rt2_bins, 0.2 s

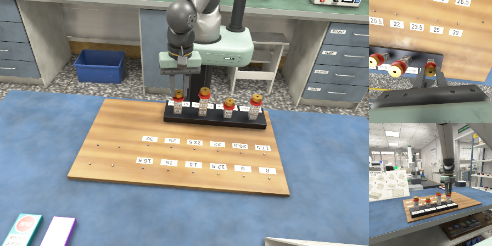R 499 -66 111, 0 0 -100, 21 -98 0, 25. Base. Camera 1186 -27 579, -76 -2 -65, -6 100 5

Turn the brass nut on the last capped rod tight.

0 128 128 128 128 128 126 254 128 128 128
